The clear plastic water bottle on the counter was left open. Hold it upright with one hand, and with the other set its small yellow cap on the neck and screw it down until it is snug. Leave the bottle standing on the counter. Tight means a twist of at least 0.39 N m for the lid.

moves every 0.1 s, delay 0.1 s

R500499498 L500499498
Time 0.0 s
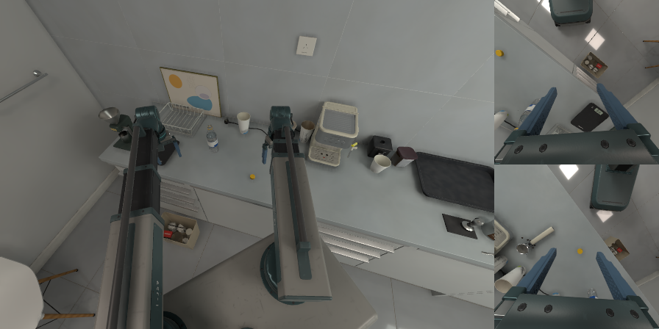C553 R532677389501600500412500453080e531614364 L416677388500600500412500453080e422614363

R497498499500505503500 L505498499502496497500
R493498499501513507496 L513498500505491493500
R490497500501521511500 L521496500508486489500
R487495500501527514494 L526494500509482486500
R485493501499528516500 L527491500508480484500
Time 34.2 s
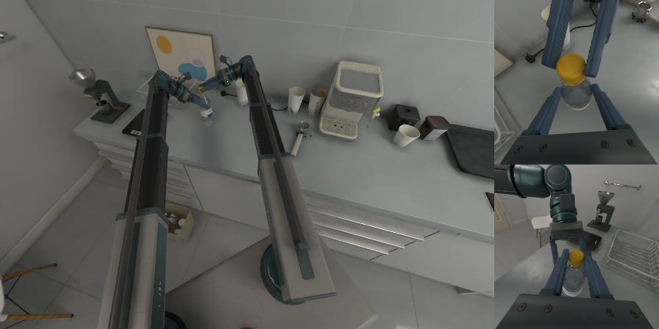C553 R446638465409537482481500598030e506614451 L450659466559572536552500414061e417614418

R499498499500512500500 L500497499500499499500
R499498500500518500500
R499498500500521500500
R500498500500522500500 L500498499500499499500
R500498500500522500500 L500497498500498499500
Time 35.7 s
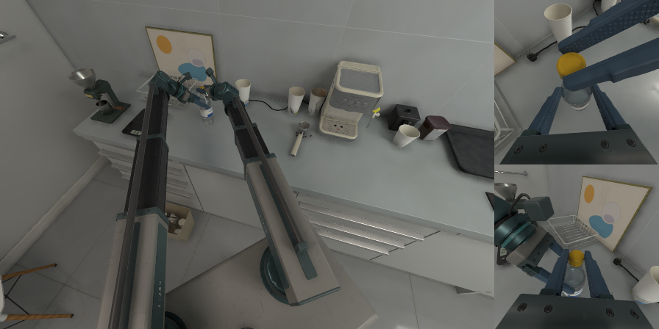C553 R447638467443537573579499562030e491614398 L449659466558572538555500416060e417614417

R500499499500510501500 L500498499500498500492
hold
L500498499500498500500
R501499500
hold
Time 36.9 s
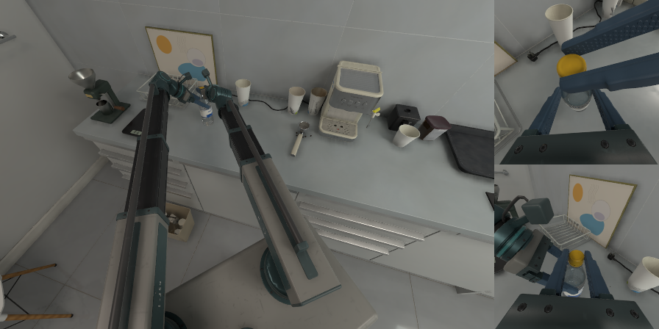C553 R447637467451537579585500553030e486614394 L450659466558572539556500417059e418614417

R500498499
L500497499
hold
R503497495500500500500 L496497496
R507496487501500501500 L490495491501499499500
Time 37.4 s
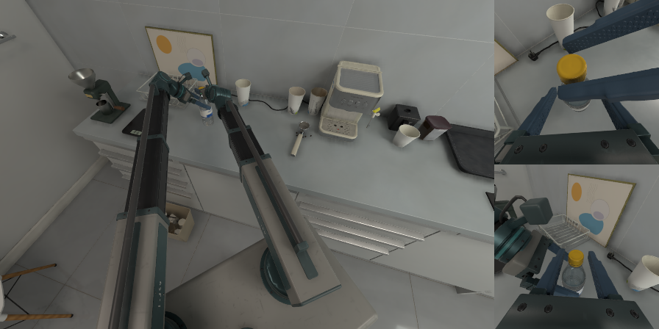C553 R447638467452537579586500552046e486614393 L450659466557572540557500418080e418614416

R512494478502499501500 L483493483502497498500
R517492471502498501500 L478492475502495497500
R519491467503497502510 L480491468502493497500
R520490465503495502500 L483490462503490497500
R519490467503495502526 L490490457503489497500
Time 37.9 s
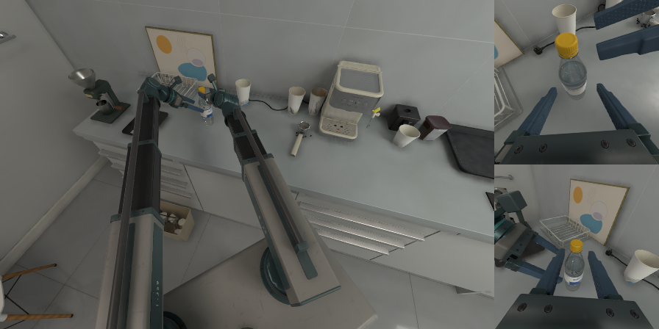C553 R454635455449534579584500554046e494614381 L441657456557568546563500422080e411614402

R517490470503495502500 L496490455503488497500
R514491476503495502534 L501490460503488497500
R511492482502495502500 L504492466503490498500
R507494488502497501500 L504494477502493499500
L503497489
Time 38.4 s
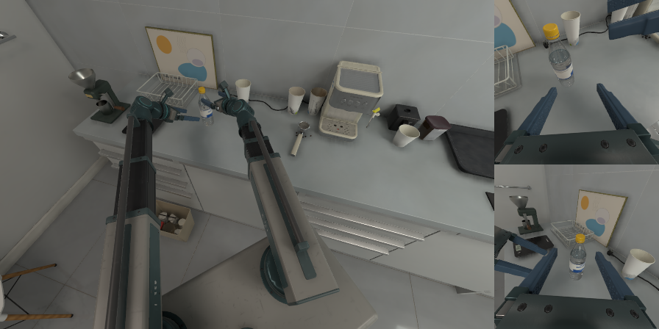C553 R463631441440527575578500562080e507614368 L439653433548561562579500438080e415614369

R500498498500499500500
hold
L500498499
hold
hold
L500498498
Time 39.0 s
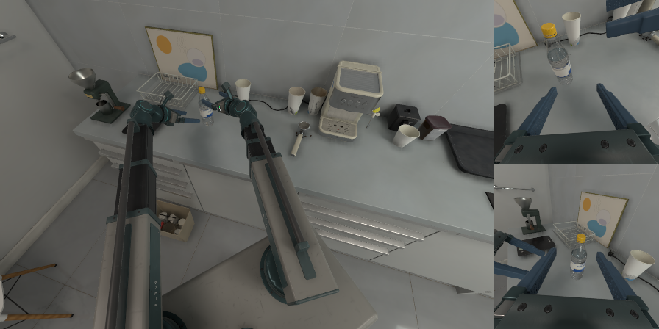C553 R463631440439527575578500563080e507614368 L439652432548561563579500439080e416614368

hold
L500497498
hold
L500498499
R500499499
hold
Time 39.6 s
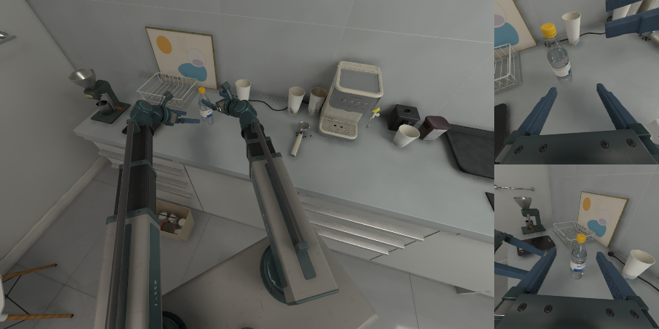C553 R463631440439527575578500563080e507614368 L439653432548561563579500439080e416614368

hold
hold
hold
hold
hold
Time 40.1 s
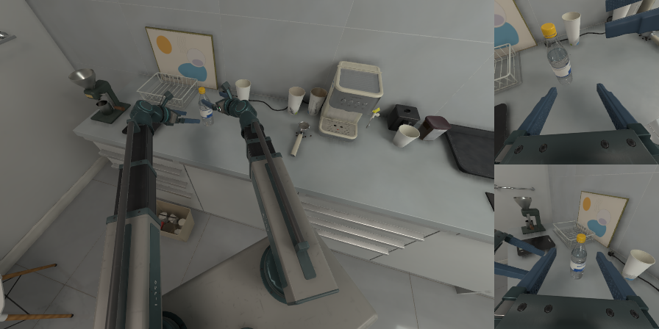C553 R463631440439527575578500563080e507614368 L439653432548561563579500439080e416614368

done
